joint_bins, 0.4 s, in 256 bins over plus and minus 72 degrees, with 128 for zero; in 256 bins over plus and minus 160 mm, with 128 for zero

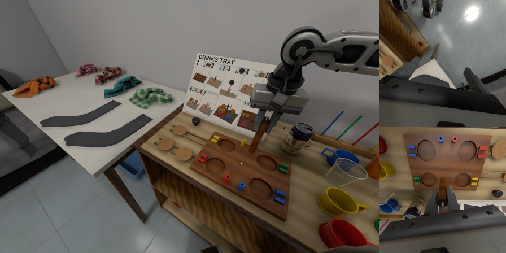R joints 126 68 -117 119 -76 90 -101, 365 -293 178, 0 -1 -100, 51 86 -1, 21. L joints 135 70 -113 118 -68 100 -133, 345 300 244, 0 0 -100, 0 100 0, 110. Torso joints 342. Base. Head -13 41. Camera 122 -18 443, 73 -16 -66, -22 -98 0

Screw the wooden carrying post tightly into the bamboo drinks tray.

125 124 130 137 128 123 139 0 128 128 128 128 128 128 128 255 128 128 128 128 128 128
